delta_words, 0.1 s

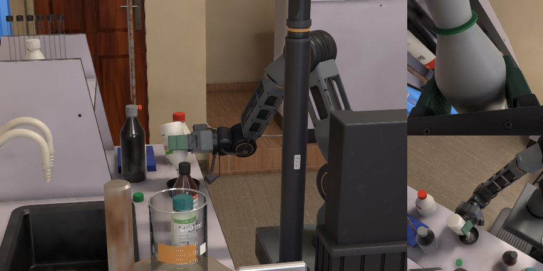R -87 593 1707, -100 2 -8, 7 -40 -91, 57. Camera 721, 0 32 95, 100 1 0

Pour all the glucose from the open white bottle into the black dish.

R right 1 up 3 near 10 tipaway 6 tipleft 1 close 10
